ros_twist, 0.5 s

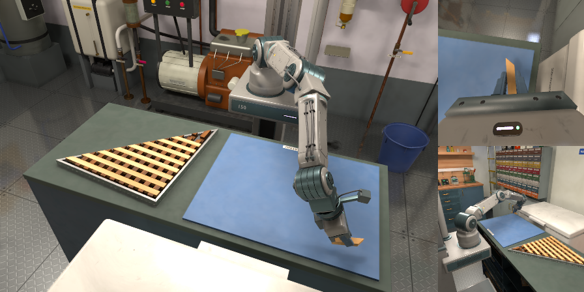R 693 381 71, -14 53 -84, 97 25 0, 18. Base. Camera 1286 242 791, -73 -27 -63, -35 94 0

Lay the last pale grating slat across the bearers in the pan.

twist: {linear: {x: -0.090, y: -0.180, z: 0.007}, angular: {x: -0.03, y: 0.04, z: 0.92}}
gripper: {position: 0.000}
cmd_vel: {linear: {x: 0.000, y: 0.000}, angular: {z: 0.000}}
